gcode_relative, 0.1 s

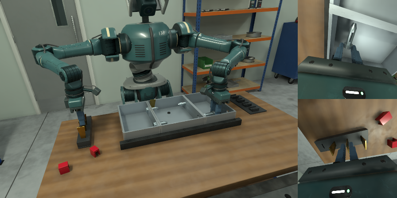R 396 -386 82, 0 -1 -100, 100 -1 0, 13. L 468 198 44, -2 0 -100, -100 -1 2, 25. Base. Camera 1100 -258 489, -87 20 -44, 25 97 -5

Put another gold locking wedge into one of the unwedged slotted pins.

T1 G91 G1 X0.1 Y0.1 Z-1.8
T2 G91 G1 X0.1 Y-9.5 Z0.0 A0.0 B0.0 C0.0 S13.9
